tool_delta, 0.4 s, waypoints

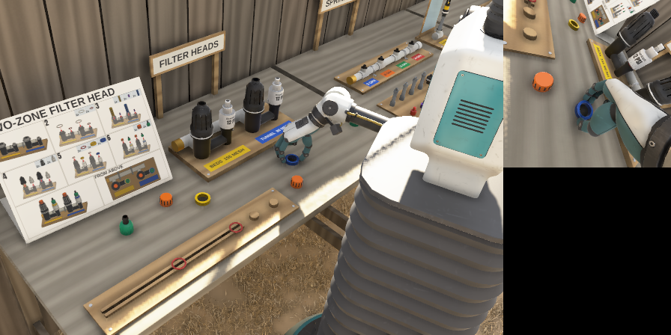R 190 970 1200, 0 100 1, -100 1 -9, 41, tips 16 22 124, 23 78 125, 7 78 124, -10 40 65, -22 39 58. Base. Camera 987, 4 65 76, 100 -6 0

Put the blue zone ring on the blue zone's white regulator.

R500500501500500500512t499491501i500503501m500502501r500500501l500500501 B500500500
